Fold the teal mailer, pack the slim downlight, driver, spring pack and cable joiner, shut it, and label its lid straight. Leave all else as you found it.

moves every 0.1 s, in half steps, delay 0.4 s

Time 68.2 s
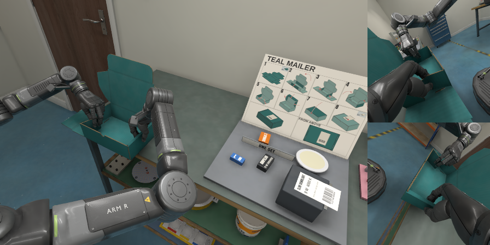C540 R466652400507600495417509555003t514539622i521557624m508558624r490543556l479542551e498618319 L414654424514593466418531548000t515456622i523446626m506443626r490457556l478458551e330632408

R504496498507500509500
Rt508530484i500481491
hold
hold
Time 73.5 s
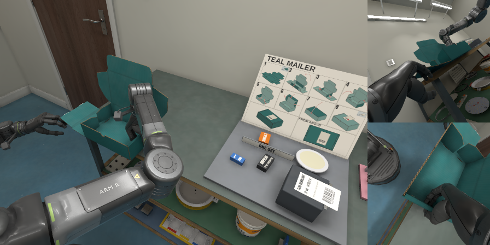C540 R466658400539588474426547548010t515536621i523560624m506562624r490542557l479541552e491613331 L371669432585550516451587491035t515478624i524429626m506428625r490460566l479461559e287660355

Rt501507499i499496499 L580432506499534518500
Rt501507499i499496499m500496499 L587448506501536517500i499499499
Rt501510498m500495499 L590462502503534518500m499500500
Rt501512497m499494498 L587474498503530518500
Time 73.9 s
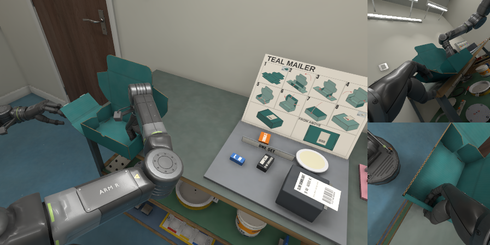C540 R466658400539588474426547549011t515535622i524560625m507562624r490542556l478541551e491613331 L379653431583556508444583495035t515478624i524429626m506428625r490460566l479461559e283652367

L580482494505526519500
L573492488507522523500
Rt501512497i499494498 L565500485509518528500i501497501
Rt502513497m500493498 L545504487507510523500
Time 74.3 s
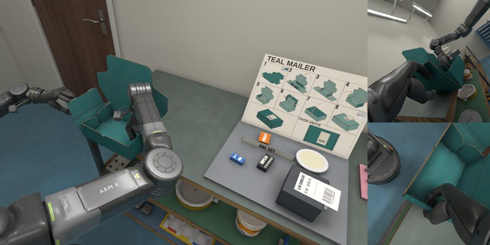C540 R466658400539588474426547548014t515533622i523561625m507562624r490542556l478541551e491613332 L395642432574566489435575510034t515478624i523430625m507428625r490460566l479461559e293644388

Rt502514497i499493498 L526506492504504512500
Li501492502e501494505
Li501492501
hold
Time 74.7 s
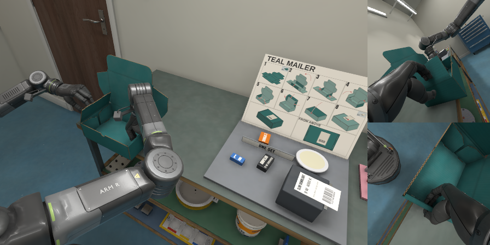C540 R466658400539588474426547548012t515534622i523560624m506562624r490542556l478541551e491613332 L409640429560577480427563525033t515478624i523432624m506428625r490460566l479461559e307639400

Rt501511497i499494498 L505504499501500503500i500495501
Rt501510498i499495498m499494498 L517512499506508517500
L527520498513514533500
L525528497519516542500
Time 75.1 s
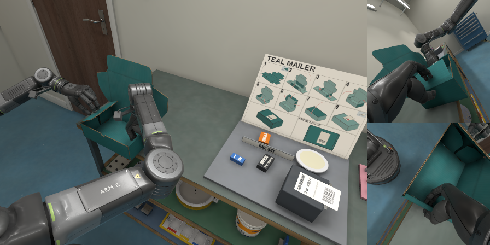C540 R466658400539588474426547548011t515535622i523560625m507563624r490542556l478541551e491613331 L412641429555581480424559527035t515478624i524429625m506428625r490460566l479461559e310637403

Rt501511498 L517532499520512545500i500502499
L509524501519506542500i500504499m500498501
L506516501519504539500
L504512500518502536500m500500501
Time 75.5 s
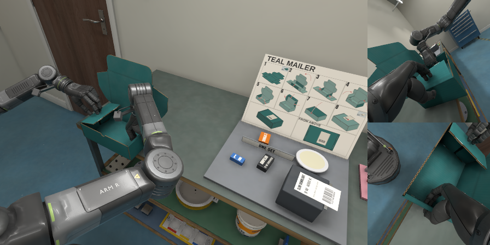C540 R466658400539588474426547548012t515534622i523561624m507563624r490542556l478541551e491613331 L414643428545587481420549534036t515478624i524424626m506430624r490460566l479461559e315633406

L504512500518502536500
L505512499518500536500
L507514497518500536500i500501500m500502501
L507512497518500536500
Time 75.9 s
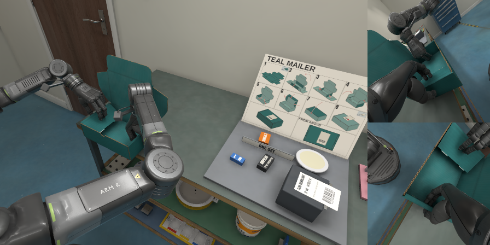C540 R466658400539588474426547548013t515534622i523561624m506563624r490542556l478541551e491613332 L416648429517598492412519544036t515478624i524427625m506427625r490460566l479461559e323626411

L505508499515500533500m501503500
L503504499509500520500
L500502500505500508500
hold
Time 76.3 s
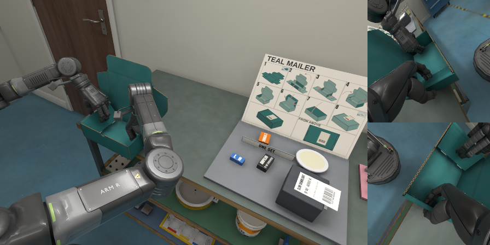C540 R466658400539588474426547548013t515534622i523561624m506563624r490542556l478541551e491613332 L416650429492600504411491545036t515478624i524428625m506426626r490460566l479461559e331619414

Lm499502499
Lt500499500m499503499
Lt500495500i500505500m499502499
Lm500501500
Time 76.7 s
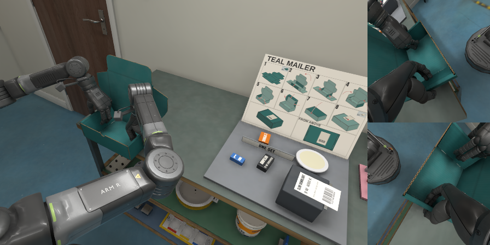C540 R466658400539588474426547548013t515534622i523561624m506563624r490542556l478541551e491613332 L417651429477597512414474543035t515478624i524429625m507428626r490460566l479461559e337616415

Lt500495500i500505500
Lt499500500i500501500
Lt500493499i499505499m500504499r500500499l500500499
Lt500492498m500505498
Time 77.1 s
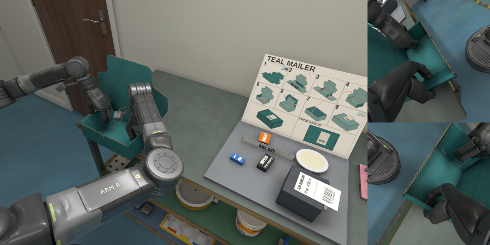C540 R466658400539588474426547548013t515534622i523561624m506563624r490542556l478541551e491613332 L416651429477597512414474543033t515477624i524429625m506428625r490460566l479461559e337616415

Lr500499498l500500498
Lt501492498i499506499m500505499
Lt501492498r499499498l501500498
L500498500t501491498i499506499
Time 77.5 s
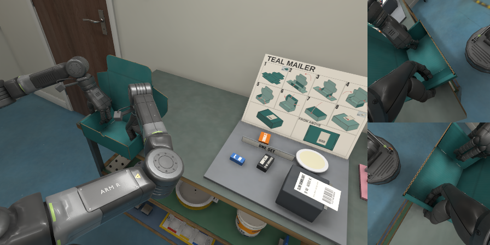C540 R466658400539588474426547548013t515534622i523561624m506563624r490542556l478541551e491613332 L416651429477597512414474543029t515473625i524431626m507429625r490460565l478461559e337616415

Lt501489497i500506498m499504499r500500498
L498498499t501488497i500506498m499504499l500499499
Lt501487497i499506499m499505499
L500498500t501486496i499506499
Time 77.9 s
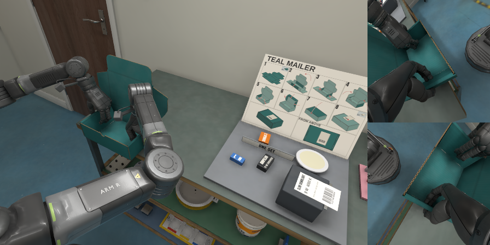C540 R466658400539588474426547548013t515534622i523561624m506563624r490542556l478541551e491613332 L416652429477597512414474543024t515472624i523434625m507432625r490459563l479461557e337616415

L500498500t501485496i499506499m500505499r500500499l500500499
Lt501484495i499508498m500506498
Lt502482495
L500500500t502481494i499509497m500508497r500499499
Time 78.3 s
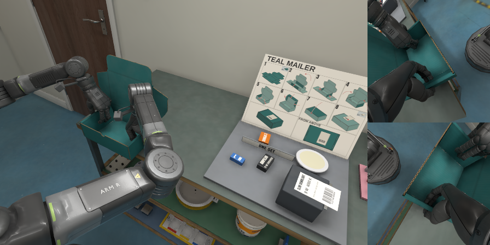C540 R466658400539588474426547548013t515534622i523561624m506563624r490542556l478541551e491613332 L416651429477597512414474543019t515470624i523436625m506434624r490459562l479460556e336616415

Lt502480493i499509497
L497500501t502479493i499510497m500509497l500500499
Lt502478492r499500499
hold
Lt502476491i498512496m499511496l501499499
L497500501
Lt502474490i498513496r500500499
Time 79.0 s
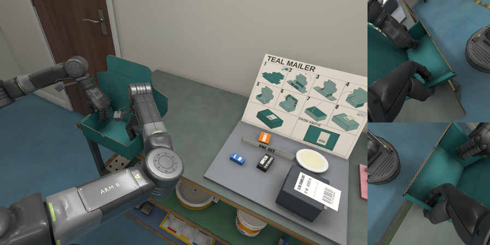C540 R466658400539588474426547548013t515534622i523561624m506563624r490542556l478541551e491613332 L416651429477597512414474543018t515469624i524437625m506434625r490458560l478460554e336616415

Lm500512495
L496500502500498500500t503473489i498514495m500513495
L496500502498498496500t503472488r500499499l500500499
L495498501497500493500t503471487i498515494m499514494
L495498501495500492500e486500501
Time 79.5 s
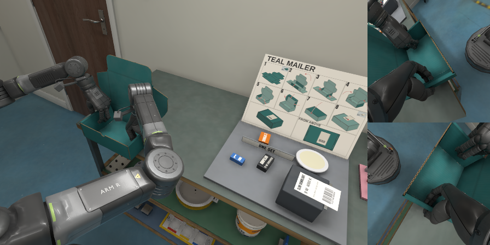C540 R466658400539588474426547548013t515534622i523561624m506563624r490542556l478541551e491613332 L416651429478597512414475544018t515468624i524437625m506434625r490458559l479459553e336616415

L495498501494500490500t503471487i497516494m499515493r500500499
L496496502494500490500t503470487i497517494m499515494
L497496501494500487500
L500494500494500487500t503473487i497516494m500512495r500499499l500499499
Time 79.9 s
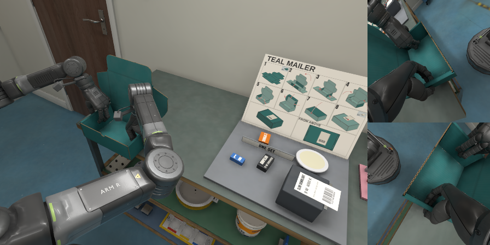C540 R466658400539588474426547548013t515534622i523561624m506563624r490542556l478541551e491613332 L415651430481598510413479543015t515466623i524437625m506435625r490458558l478459553e334617415

L500494500494502487500t504472486i497517493m500513494
L500494500494502487500t504471485i497518493m500514494
L500494500493500484500t504470484i497519492m499515493r500500499
L500494500493500484500
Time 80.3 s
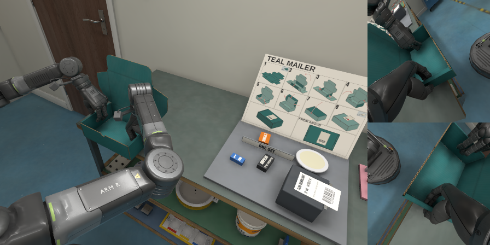C540 R466658400539588474426547548013t515534622i523561624m506563624r490542556l478541551e491613331 L414651430489599506411487544004t515460622i524442624m506440623r490458558l478459552e331618414

L498494499494500487500
L500494500494500490500
L500494500497500493500
Lt505469484i500520491
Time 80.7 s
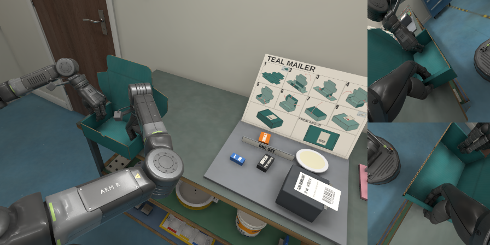C540 R466658400539588474426547548013t515534622i523561624m506563624r490542556l478541551e491613331 L414651430498600501411498545004t515460622i521442625m507441624r490457557l478458551e327621413

hold
hold
Li497519491m497515492
Rt501510498i500495499 L501496498t503473487i497515493m497513493l500500499
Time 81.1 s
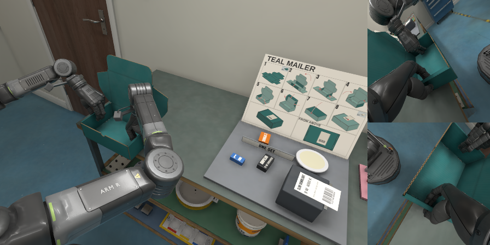C540 R466658400539588474426547548013t515534622i523561624m506563624r490542556l478541551e491613331 L414651430504600498411505545003t514460622i520442625m507441624r490457556l478458551e325623413

Rt501508499i500496500m500495499 L504502498502500504500t501480491i496511495m499510495r500499499
Rt501506499i500497499m500496499 L504508498504500509500t501485494i495507497m501506497
Rt501506499i499497499 L504516498t501489496i497506498m501504498
Rt501506499i499498499m499497499 L501524498t501491497i499505498m500503498
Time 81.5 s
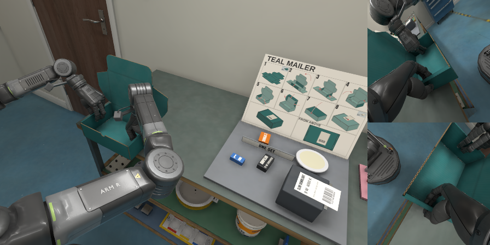C540 R466658400539588474426547548013t515534622i523561624m506563624r490542556l478541551e491613331 L414651430504600498411505545003t516460622i527443625m506441624r490457556l478458551e325623413

Rt500506500m499498500 L501528498501500503500t500493498m500502499
Rt500506499i500499500 L500530500t501494499i499504499m500501501
Rt501506499 L500528500t501494499i499502500m500500501
Rm500499500 L498530499t501494499m500499501
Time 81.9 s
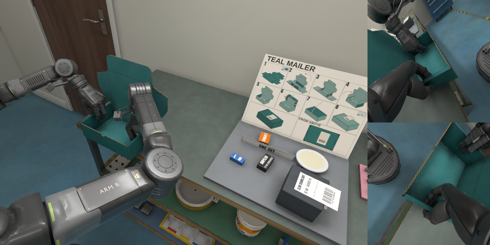C540 R466658400539588474426547548015t515532623i523561624m507562624r490542556l478541551e491613332 L414651430501600500411501545005t515462623i524443625m506441624r490456556l478458550e326622413

Lt501493498m500500499
Ri500499500 Lt501493498l501500501
Li500501500r500501502
hold
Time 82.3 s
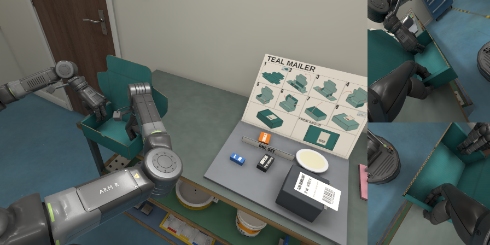C540 R466658400540588474426548548016t514531623i523561625m506563624r490542556l478541551e491613332 L415653430502600501411501545007t515464624i523444625m506442624r490456554l478458550e326623413

Lt501494498
hold
Rt502512497i500497499m500496499r500500501l501500501 Lt502486495i499505498m500503499r500501503l501501502
Rt502519495i499493498m500493498 Lt503476490i498509496m499508497
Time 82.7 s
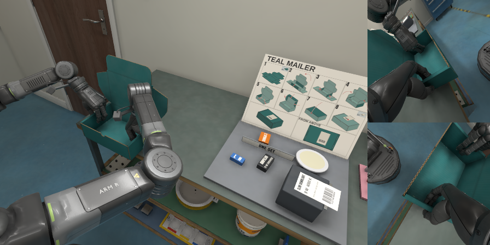C540 R466658400540588473427548548016t515531623i523561625m506563624r490542556l478541551e491613332 L415653430502600502411501545007t515464624i523444625m506442623r490457554l478458551e326623413

R507514509 L503522511t504471487i498512495m499510496l500500501
R516512528497500498500t502518495i499492498m499492497r500501499l500500499 L513516529496500502500i498512495r500500502l500499499
R523510547t501515495 L522510548499498502500m500509496
R526510558497498498500t501513497 L527504556500496500500
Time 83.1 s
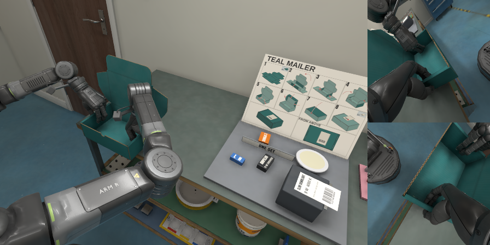C540 R466658400540588474427548548015t515532623i523561624m506563624r490542557l478541552e491613332 L415653430502600502411501545006t515464624i523444625m506442623r490457554l478459552e326623412

R520508545t501510498i499493498 L521502543r499500500
R511508521t500508498i499494498m500493498 L511502521t503472487m499509495
R502508504t500507499i499496499m500495499
Rt499505499i499497499m500496499
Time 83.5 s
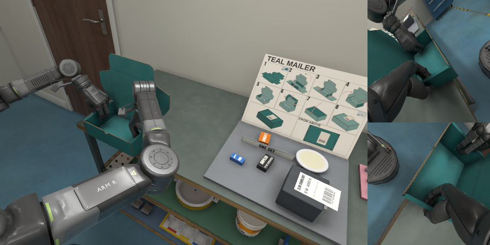C540 R469658406538589474426546548010t516537621i524561625m506563624r490543556l478541551e489612335 L417653436502600503411501545004t516463624i524445624m506443623r490457556l478458551e330622413

Rt499503500i499497499m499497499
Rt499502500i499498499m500498499 B500499501
Rt499502500 B500494504
Rm500499500 B501485509
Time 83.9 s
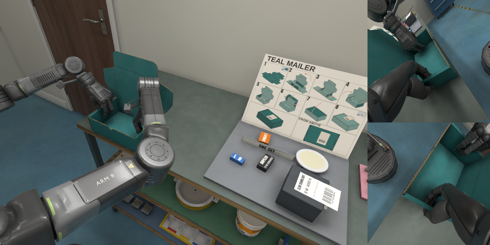C540 R471658410538589475425546548011t516535622i524561625m507563624r490543556l478541551e486611338 L419653440502600502410501544004t516463624i524445624m506443623r489457556l478458551e334620414

Rt500507499m500498500 B501474516
Rt500511497i500496499m499496499 B502465523
Rt501511497i500495499 B503456528
Rm499495499 B503448532
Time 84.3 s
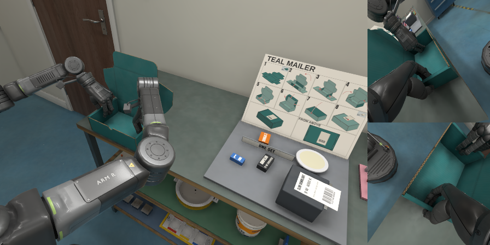C540 R471658410539588474425547547015t516532623i523561625m507563624r490543556l478541551e486611338 L419653440502600502410501543004t515463624i524445624m506443623r489457556l478458551e334620413

Rt501507498i499494498m500494498 B503443536
Rt500507499 B504439540
B505435542
B505434543
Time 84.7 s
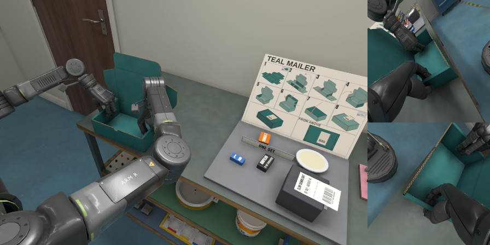C540 R478658411541589478422546541012t516536622i524562625m506563624r490543556l478541551e496611340 L424653436502600503407501536004t515463624i524445624m506444623r489457555l478458551e340620404

B505435542
B505436541
Rt500507499i499495499m499495499 B505438540
Rt500506499 Lt505471487 B504443537
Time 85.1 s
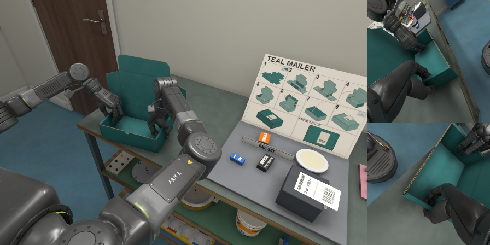C540 R489658411543589483417546531012t516535622i524561625m507563624r490543556l478541551e515611343 L432653430501600503403500524004t515463624i524445624m506444623r489457555l478458551e352620388

Ri499496499 B504448533
Rm500496499 B503457528
Rt501505499 B502465523
B501475517
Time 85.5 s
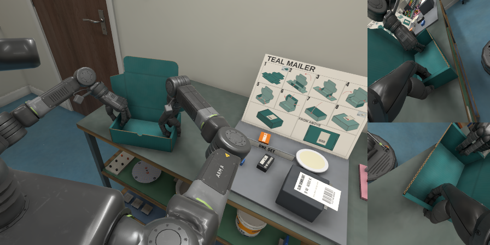C540 R499658413545589489414546521013t515535623i524562625m506563625r490543556l478541551e534611349 L441653425501600503401500512004t515463624i524445624m506444623r489457555l478458551e367620373

Rt500504499i500497499m500497499 B501484510
B500493504
hold
Rt500506499i499496499
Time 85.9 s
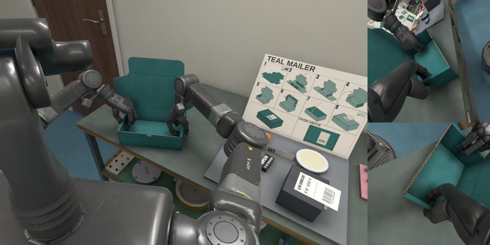C540 R506658416545589492412546513013t516534623i523562625m506563625r490543556l478541551e547611355 L447653422500600503400500504004t515463624i524445624m506444623r489457555l478458551e378620364

Rt500508498i499495499m500496499
Rt501510498m500495499
hold
hold
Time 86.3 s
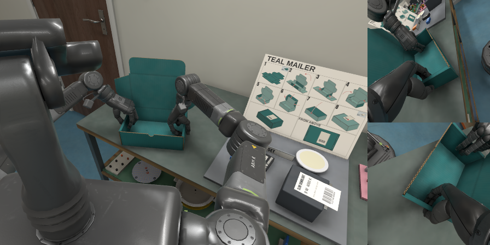C540 R507658416546589493412546512013t516534623i524562625m507563624r490543556l478541551e550611357 L448653422501600503400501503004t515463624i524445624m506444623r489457555l478458551e381620362

R501498498500500500500t500508498 L501498498500500500500
hold
hold
R499500497
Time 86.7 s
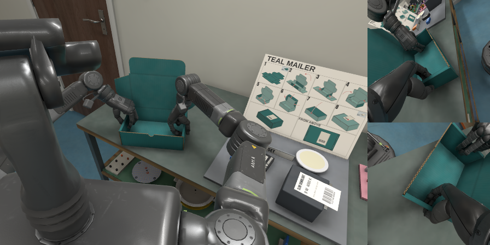C540 R507658416545589493412546513012t516535622i523562625m507563625r490543556l478541551e550611357 L448653422501600503400501503004t515463624i524445624m506444623r489457555l478458551e381620362

hold
R499498497500500500500
hold
R501498498
Ri499495498
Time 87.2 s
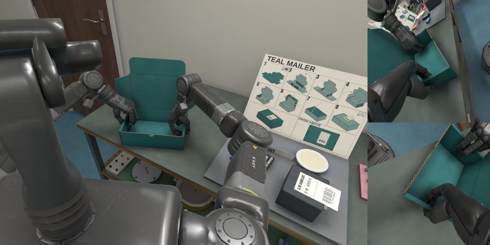C540 R507658416544589493411545512011t516536622i523561625m507563625r490544556l478541551e551611356 L448653422501600503400500503004t515463624i524445625m506443623r489457556l478458551e381620362

Rt500505499i499496499 Lt505477490i497510495m500508496
R499498497500500496500t500502500i500498500m500499500 Lt502491497i499504498m500503498
Rt500499500i500501500m500501500 Lt500501500i501500500m500499500
R499500497500502496500t500499500i500501500m500501500 Lt500501500i501499500
Rt500499500i500502500m500502500 L501498498t500501500i500498500m500498500
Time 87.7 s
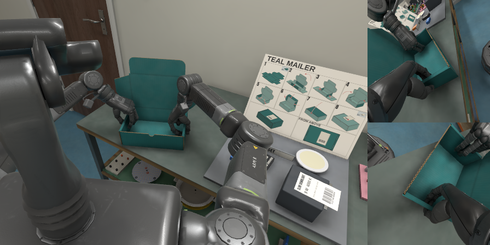C540 R507658416543590493411544512010t516536622i523561625m507562625r490544556l478541551e551611356 L448653422501600503400500503004t515463624i524445625m506443623r489457556l478458551e381620362

Rt500499500i500502500m500502500 Lt500502500i500498500m500498500
Rt500495500i500507500m500506500r500500501l500500501 Lt500505499i500494500m500494500r500500501l500500501
Rt500486501i500515500m500513500r500498503l500500503 Lt500512500i500489501m500488502r500501504l501502503
Rt500477501i500523500m499521500r500499503l500499503 Lt500510500i500489500m500490501r501503505l500501503
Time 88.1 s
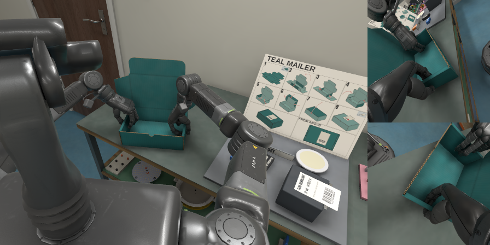C540 R507658416545589493412545513014t515533623i523562625m507563625r490543556l478541551e551611356 L448653422501600503400500503008t515465624i524443625m506442623r489457556l478458551e381620362

Rt500474501i500530499m499528500r500498506l501498506 Li500493500m500495501r500502506l501502505
Rt500479500i500534497m499533498r500500504l500499503 Lr500501503
Rt500483501i500537496m499536497r500500504l500500503 Lm500500501r500500503l500500503
Rt500485499i501542491m499537494r500500503l500500502 Lt500500501r500500504l500500502
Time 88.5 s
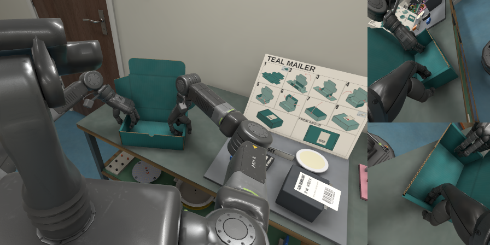C540 R507658416545589493412546513029t515524623i523568624m507570624r490542558l478541553e550611356 L448653422501600503400501503024t515473624i524435625m506433624r490458558l478459553e381620362

Rt500488499i501540490m499535494r500499503 Lr500500505
Ri501535489m500532494r500499503 Lr500500505l501501502
Ri500529490m500528495r500498502l501500501 Lr500500506l501500501
Ri500522491m501524496r500497502 Ll501500501
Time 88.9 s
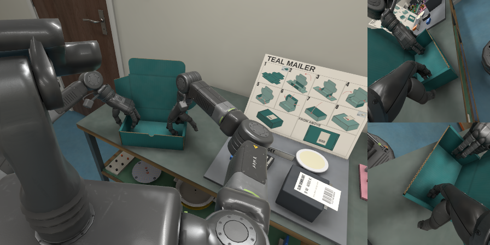C540 R508655416545589494412545513079t515497625i522588624m505594622r490542563l478540557e550610357 L448653421501600503400501503032t515477624i524430625m506430625r490460562l478460557e381620362

Ri500512494m501521496
Ri501496502m501520497r500499499
Ri501487506m501519497 Lr500499503
Ri501487507m501518498
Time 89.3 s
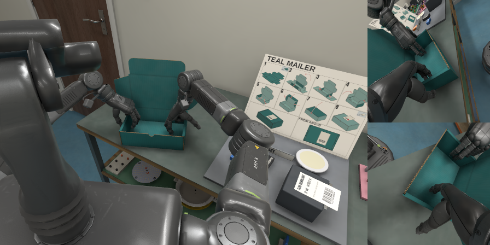C540 R507654416542590494411543514096t515488623i523614620m505610621r490541567l478539559e551609356 L448652421501600504400501503032t515477625i524430625m506430626r490460566l479461559e381620362

Rm501517498r500501499 Lr500499502
Ri500495502m501516499
Rm501514499
Rm501512499 Lr499499501
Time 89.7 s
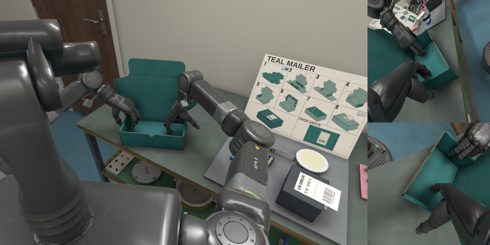C540 R506654417541591495410541514096t515488623i524613621m506609623r490539567l479540559e551610356 L448652421501600504400501503032t515477625i524430625m506430626r490460567l479461559e381620362

Rm501511499
hold
Rm501510500
Rm501509500 Lr500500501
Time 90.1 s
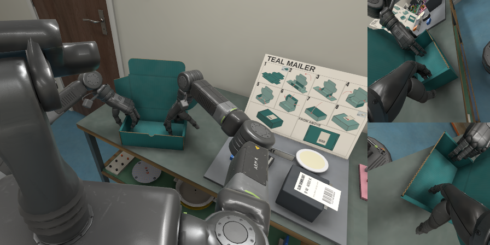C540 R506654417540592496410540515096t515488623i524605624m506611624r490540566l479540559e551610356 L448652421501600504400501502032t515477625i524430625m506430626r490460567l479461559e381620362

Rm501508500
Rm501508500
Rm501507500
Rm501507501 Lr501500501
Rm501506501
hold
Rm501506501
Rm501505501
hold
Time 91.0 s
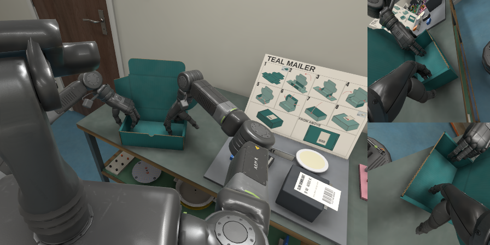C540 R506654417540592496409540514096t515488623i524605624m506609625r490540566l479540559e551610356 L448652421501600504400501503032t515477625i524430625m506430626r490460566l479461559e381620362

Rm501504501 Lr499500501
hold
hold
Rm501503501
hold
hold
Rm501502501
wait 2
Rm501502501
Rm501501501
hold
Rm501501502
R516532493 Lr501500501
R516528493m501501503 L499504502
R513506494492500493500m501500503 L496488502
R509478496495502504500 L492466505496498502500
